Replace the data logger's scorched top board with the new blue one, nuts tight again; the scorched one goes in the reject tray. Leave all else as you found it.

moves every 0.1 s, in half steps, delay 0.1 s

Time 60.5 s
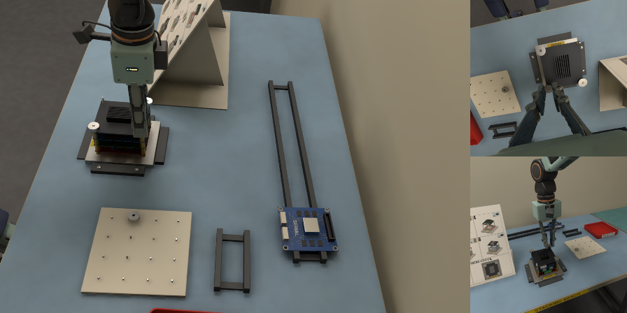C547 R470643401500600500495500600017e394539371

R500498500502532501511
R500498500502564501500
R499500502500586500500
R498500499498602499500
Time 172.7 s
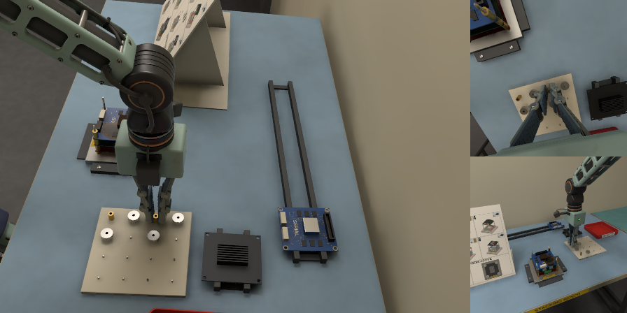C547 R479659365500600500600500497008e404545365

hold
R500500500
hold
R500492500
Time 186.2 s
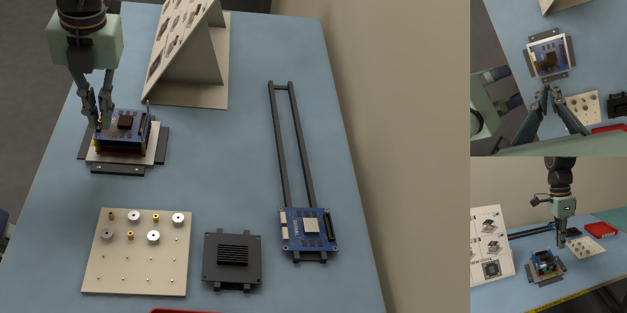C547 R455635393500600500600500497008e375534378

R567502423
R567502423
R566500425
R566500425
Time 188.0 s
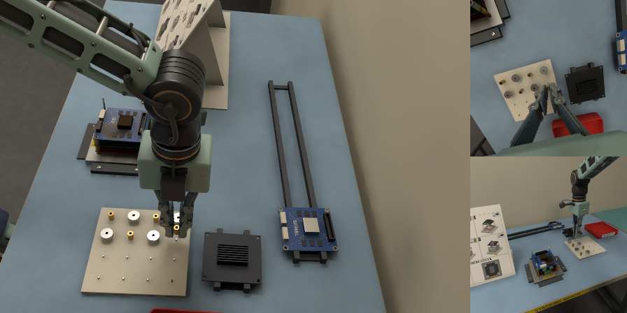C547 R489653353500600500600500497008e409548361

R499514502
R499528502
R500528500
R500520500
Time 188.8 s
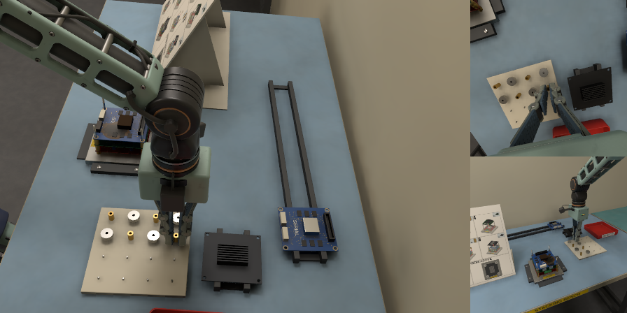C547 R489659354500600500600500497008e411550361

R500500500
hold
hold
hold
R500500500500500500510
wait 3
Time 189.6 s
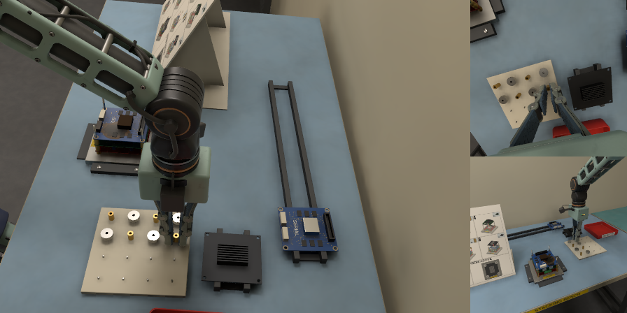C547 R489659354500600500600500497014e411550361

R500494500
R500480500
R500460500
R500438503
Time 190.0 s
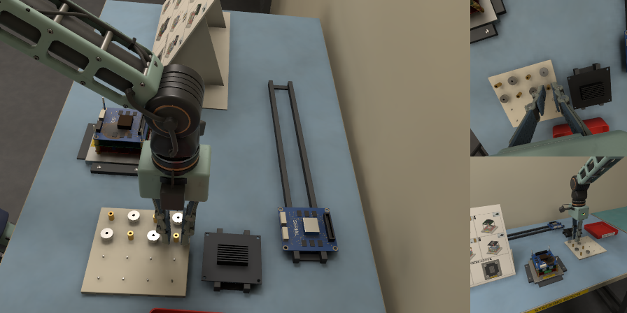C547 R489657354500600500600500497018e410549361

R494426511500504500540
R485422529500518500540
R475432552500536500540
R466458573500558500540
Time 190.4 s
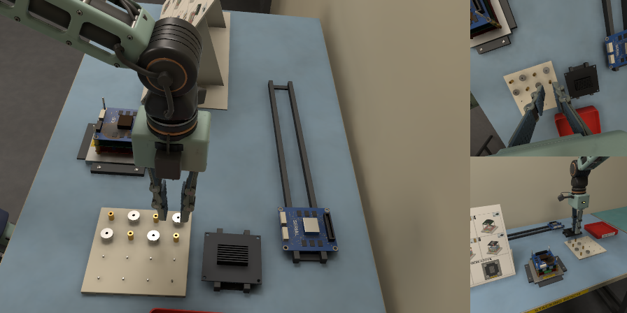C547 R487642357500600500600500491027e404545364

R458480587502574501540
R455494591502576501540
R455500591500574500539
R455500591500574503500
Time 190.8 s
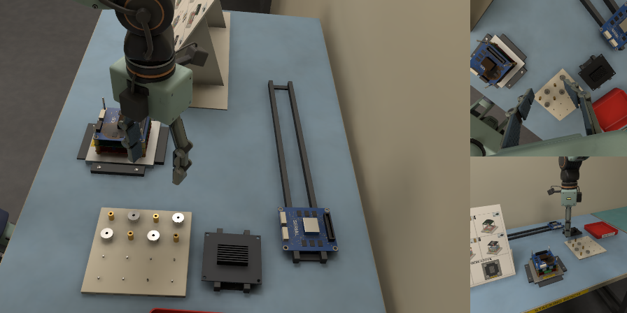C547 R480636372501600500586500449074e395539373

R456500590502572501500
R456500590502572501500
R455500591502572501500
R458500584502566501500
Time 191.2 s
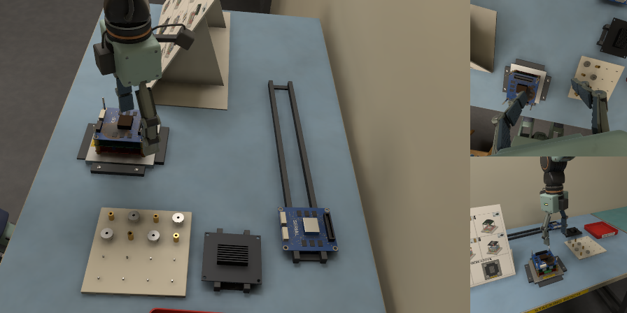C547 R469636395500600500540500408106e387537379

R465502569500556500500
R480508542500538500500
R492512519502518501500
R497508508
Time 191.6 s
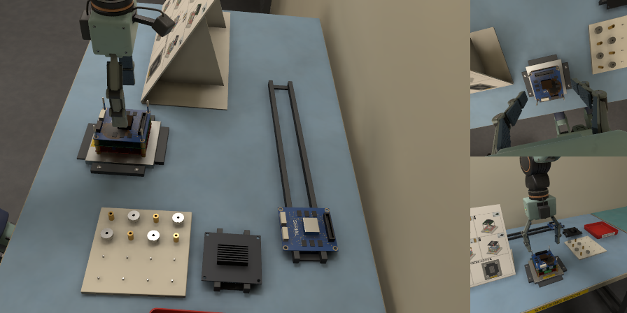C547 R461637410500600499500499400106e384536383

R498504503
hold
hold
R500500500
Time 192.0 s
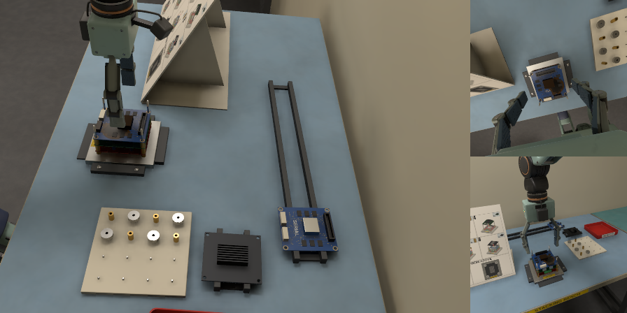C547 R461638411500600500497500400106e384536383

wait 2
R500518500
R500538500
R500550500
R500550500
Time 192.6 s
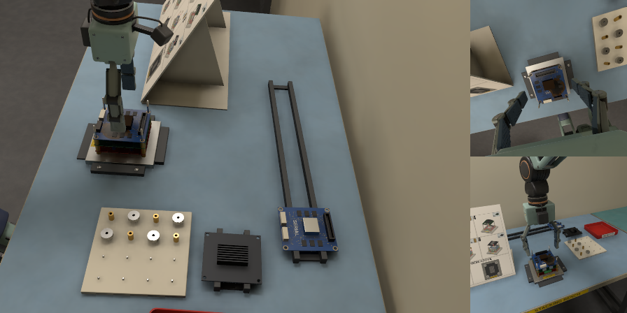C547 R461642411500600500497500400106e386536383

R499540502
R499526502
R500512500
hold
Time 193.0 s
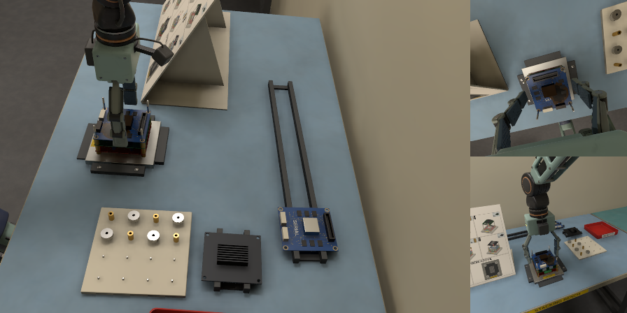C547 R461651411500600500497500400106e390538384

hold
R500500500500500500470
hold
hold
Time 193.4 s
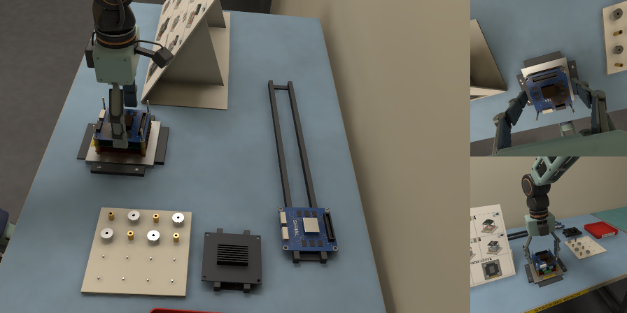C547 R461651411500600500497500400100e390538384

hold
hold
hold
hold
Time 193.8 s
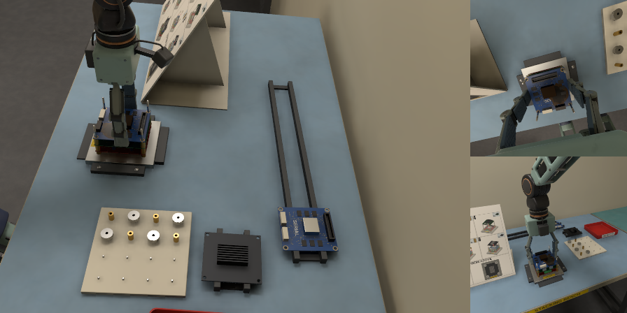C547 R461651411500600500497500400088e390538384

hold
R500488500
R500476500
R500468500
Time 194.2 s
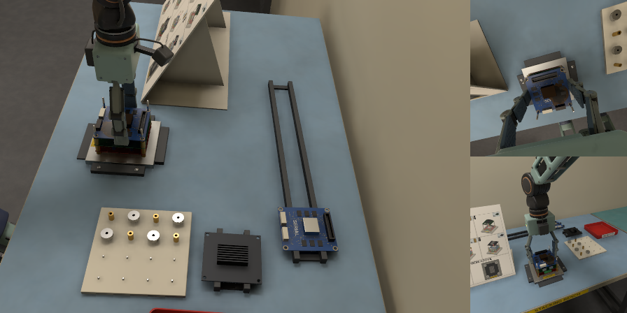C547 R461650411500600500497500400088e390537384

R500468500
R500468500
R501466498
R505460486
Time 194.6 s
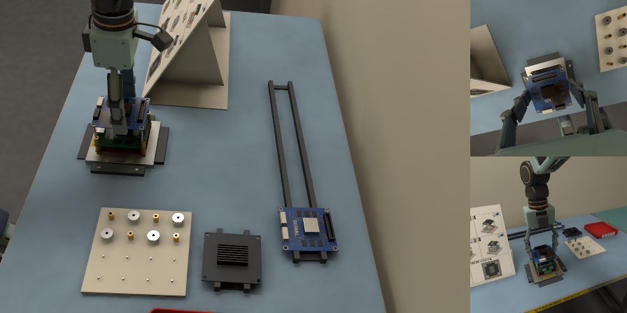C547 R461643411500600500497500400088e386536383

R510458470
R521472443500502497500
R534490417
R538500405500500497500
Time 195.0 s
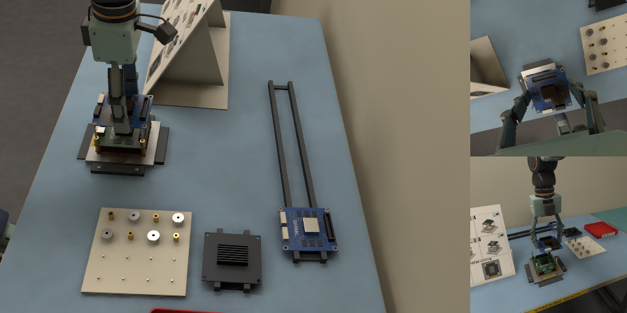C547 R464635402501600500497500400088e384536382

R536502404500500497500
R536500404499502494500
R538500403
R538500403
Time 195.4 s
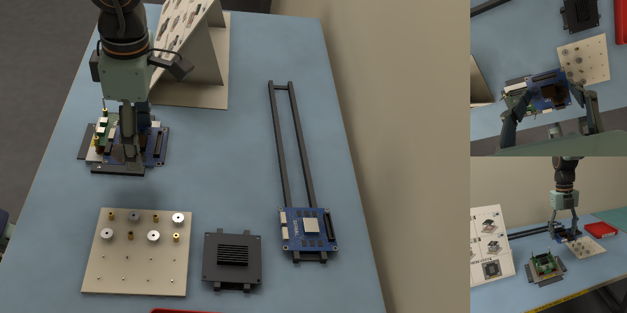C547 R472635380504600501496501400076e387536378

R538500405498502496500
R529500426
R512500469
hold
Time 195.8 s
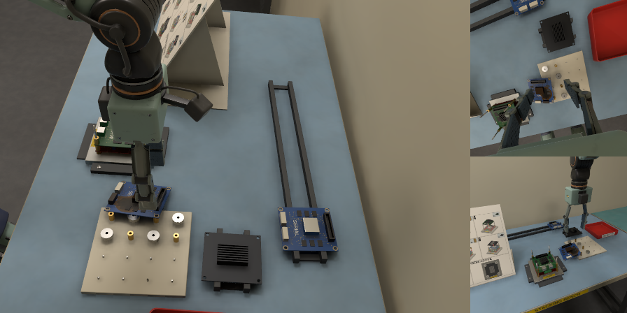C547 R479636363505600500495501400076e392538373

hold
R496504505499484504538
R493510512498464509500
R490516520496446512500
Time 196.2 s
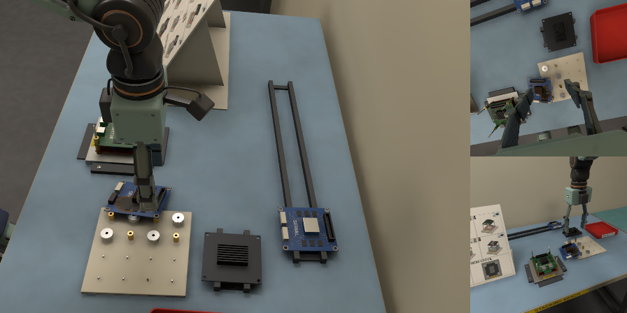C547 R479636364503600500504500400082e393539373

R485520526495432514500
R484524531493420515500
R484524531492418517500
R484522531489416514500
